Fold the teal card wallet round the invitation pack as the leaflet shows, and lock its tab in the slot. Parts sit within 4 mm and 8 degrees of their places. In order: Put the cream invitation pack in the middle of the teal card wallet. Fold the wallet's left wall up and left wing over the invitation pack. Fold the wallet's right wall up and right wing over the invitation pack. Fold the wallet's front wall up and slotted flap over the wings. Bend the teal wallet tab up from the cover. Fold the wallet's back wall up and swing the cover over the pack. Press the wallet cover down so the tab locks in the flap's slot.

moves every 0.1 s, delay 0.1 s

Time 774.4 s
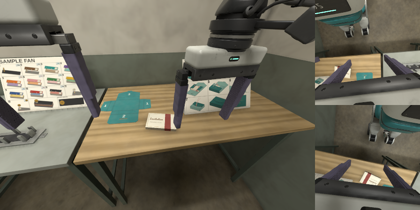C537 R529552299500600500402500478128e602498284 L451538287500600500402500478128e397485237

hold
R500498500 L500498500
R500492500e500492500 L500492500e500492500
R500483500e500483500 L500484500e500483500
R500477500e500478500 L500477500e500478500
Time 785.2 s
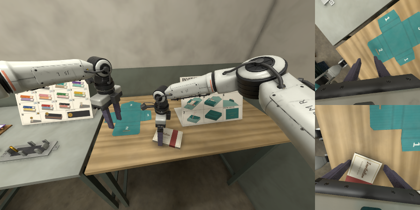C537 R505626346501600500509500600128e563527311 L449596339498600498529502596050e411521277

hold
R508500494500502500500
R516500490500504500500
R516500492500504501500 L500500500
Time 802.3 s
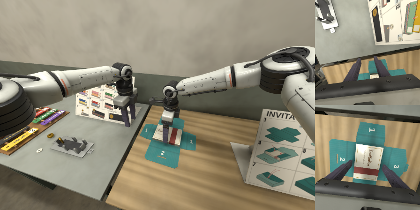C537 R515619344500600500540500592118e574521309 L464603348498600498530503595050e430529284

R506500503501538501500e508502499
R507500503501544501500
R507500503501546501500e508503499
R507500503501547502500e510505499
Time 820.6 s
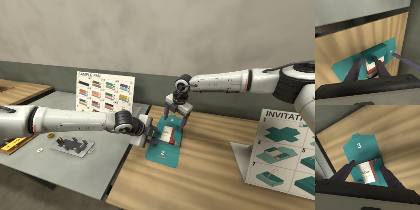C537 R521615355494599508574510434100e584529308 L500621338544582537526449582049e411536280

R490505500499482497500
R491506499496483499500
R492506498492484502500
R494504497490485504500
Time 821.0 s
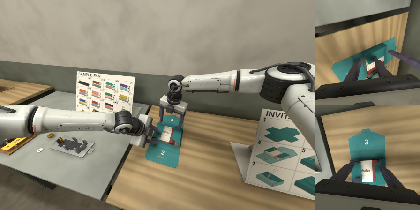C537 R517616354496600502589505455100e579532311 L500621338544582537526449582049e411536280

R496503497489487505500
R499503499488492505500
R501503500489497504500
R503502500492500502500
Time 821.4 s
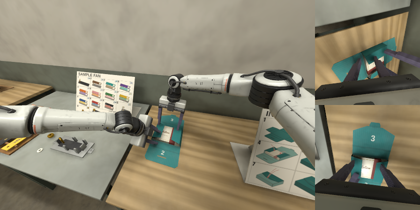C537 R516617353489598484595505469100e574537312 L500621338544582537526449582049e411536280

R505502500496500500500
R504502500498499498500
R503503501498499496500
hold
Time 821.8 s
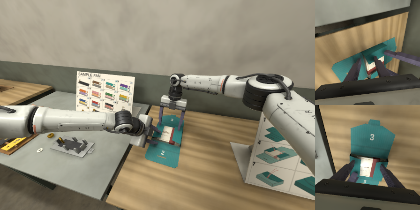C537 R517617352491597478595502469100e572538313 L500621338544582537526449582049e411536280

R501502501500500498500
R501502501
hold
hold
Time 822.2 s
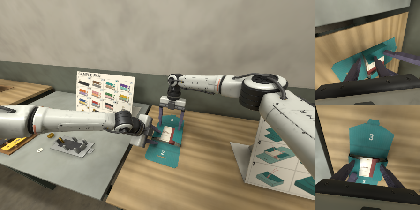C537 R517618352493597478595500469100e571538313 L500621338544582537526449582049e411536280

hold
R501502502
R501504503
hold
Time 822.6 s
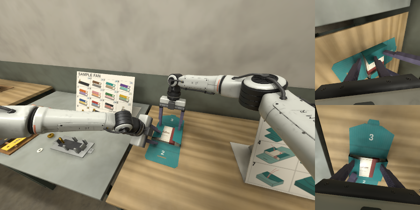C537 R518618353493597477595500469100e571538313 L500621338544582537526449582049e411536280

hold
L500507501
L500501501
L500496501
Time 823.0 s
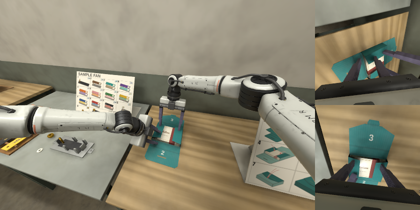C537 R517618352493597477595500470100e571538312 L500621337544582537526449582050e410536280

L499491500500501501500
L498491492501506505500
L497495483501511510500
L495497474500516515500
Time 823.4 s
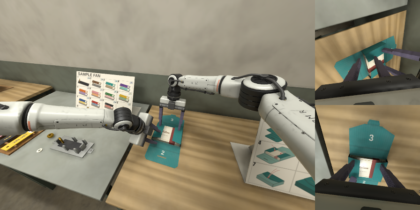C537 R518618352493597477595500470100e571538312 L499618334540585534537451579050e411532279

L494496469499521519500
L495498469499524519500e515480502
L497500472499525517500e516485503
L499502475498526515500e516492504
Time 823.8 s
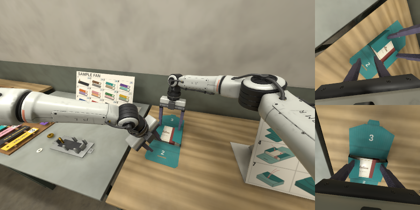C537 R518618352493597477595500469100e571538312 L497617321525594522573466560050e416524280

L501503478498527513500
L503504481498527512500
L504504482498528511500
L504505482497528510500
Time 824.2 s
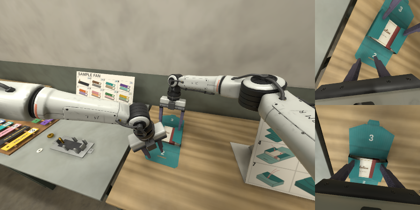C537 R518619352493597477595500469100e571538312 L498618312514598512595484525050e423523282

L504505482497528510500
L504505483496528509500
L504507483495528508500
L503509487496523506500
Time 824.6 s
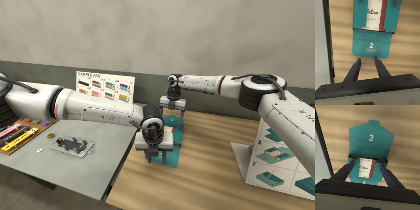C537 R518619352493597477595500469100e571538312 L500621303502600501598498479050e431525284

L502510491497516503500
L500511496498508502500
L500512499
L500510500
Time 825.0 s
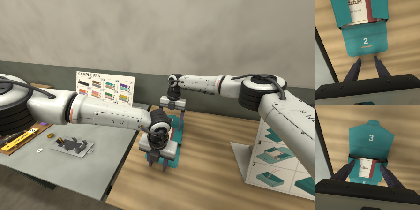C537 R518619352493597477595500469100e571538312 L500626301499600499595500469050e434529285

L500507500
L500504501
hold
hold
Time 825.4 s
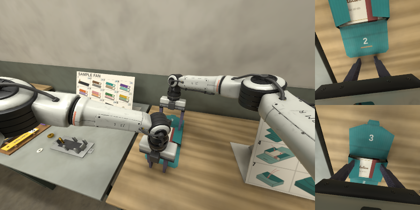C537 R518619353493597478595500469100e571538312 L500627302500600499595500469050e434530285

hold
hold
R500501501500500500508 L501503502
R499502501 L501503503500499500500
L501503504
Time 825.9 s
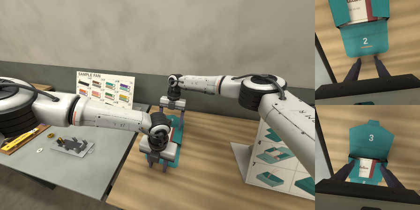C537 R518619353493597478595500469100e571538312 L500627302500600498595500469050e434530286

R500503500
R500505500
R500508500 L501503504
R500511500 L502503507
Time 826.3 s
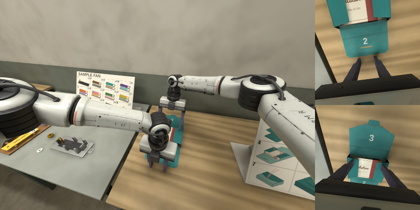C537 R517620353493597478595500470108e570539313 L501627302500600498595500469050e434530286

R501513500 L503503511
R501513500 L502502510
R501513500499500500500 L501501506
L501499505
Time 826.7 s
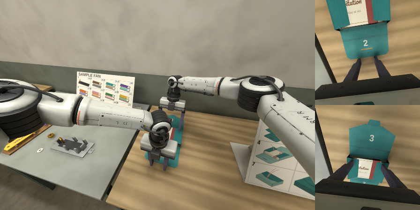C537 R517620353493597478595500470108e570539313 L501627304500600498595500470050e435531286

L501497504
L500497502
L499499499
L499503499
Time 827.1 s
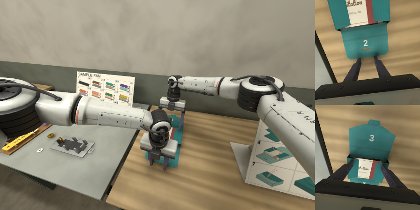C537 R517620353493597478595500470108e570539313 L501626303500600499595500470050e434530286

L500505501
L501504504
L502501506
L501498506502500500500
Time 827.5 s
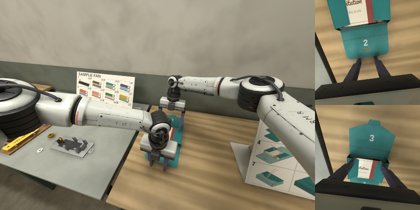C537 R517620353493597478595500469108e570539313 L501627304500600499595500470050e435531286

L501496505504500499500
L501493506505500498500
L502491506505500498500
L502490507504500498500
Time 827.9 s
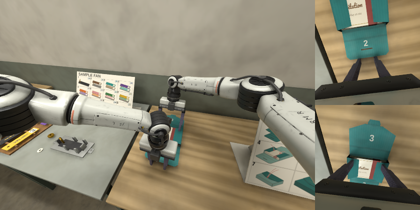C537 R517620353493597478595500469108e570539313 L501623304501600505595500470050e433527285

L502489508504500498500
L502489510505500498500
L503489511505500498500
L503489512505500498500e500488497
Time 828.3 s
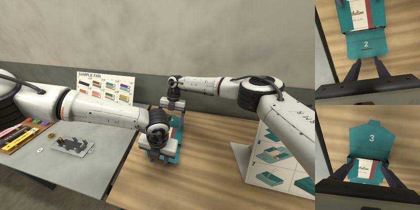C537 R517620353493597478595500469108e570539313 L502619306503599510595500470050e432524285

L504491513505500499500
L504501516501500500500
L505512519497500500500
L505517520495500501500
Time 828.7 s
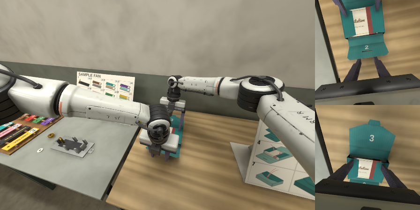C537 R517620353493597478595500469108e570539313 L504619312504599510595500470050e434524285

L505518520494500502500
L506517519494500502500
L506518518495500501500
L504524513495500502500
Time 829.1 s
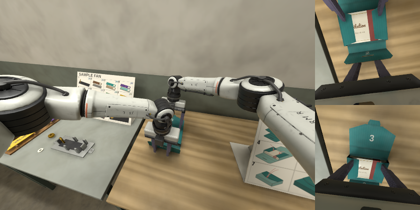C536 R518620354493597479595500469108e570540313 L506624319501600504595500470050e441532287

L503515508496500501500
hold
L500502503500500500500
hold
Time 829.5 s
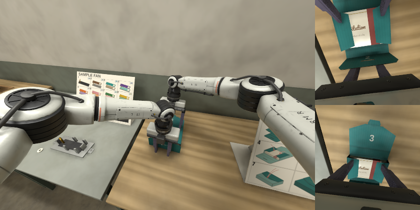C537 R517620353493597478595500469108e570539313 L506627320500600500595500470050e443535287

hold
L501501506500500500470
L502501508
L501498507
